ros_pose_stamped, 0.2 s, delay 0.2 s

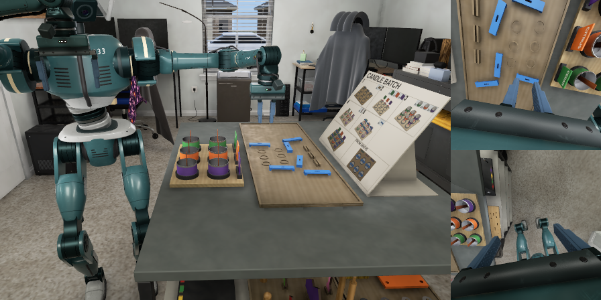R 416 1 275, 0 0 -100, 0 -100 0, 110. L 376 575 117, 0 0 -100, -29 -96 0, 27. Base. Camera 1312 128 430, -88 28 -38, 31 95 0
right_pose: {position: {x: 0.4163, y: 0.0012, z: 0.2751}, orientation: {x: -1.000, y: 0.000, z: 0.000, w: 0.001}}
right_gripper: {position: 0.1100}
left_pose: {position: {x: 0.3762, y: 0.5749, z: 0.1175}, orientation: {x: 0.989, y: -0.146, z: 0.000, w: 0.001}}
left_gripper: {position: 0.0274}
base: {forward: 0.0000, left: 0.0000, turn_left: 0.000}

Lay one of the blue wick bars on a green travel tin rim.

right_pose: {position: {x: 0.4164, y: 0.0011, z: 0.2751}, orientation: {x: -1.000, y: 0.000, z: 0.000, w: 0.000}}
left_pose: {position: {x: 0.3944, y: 0.6528, z: 0.0850}, orientation: {x: 0.989, y: -0.150, z: -0.002, w: -0.005}}
base: {forward: 0.0001, left: 0.0000, turn_left: 0.000}
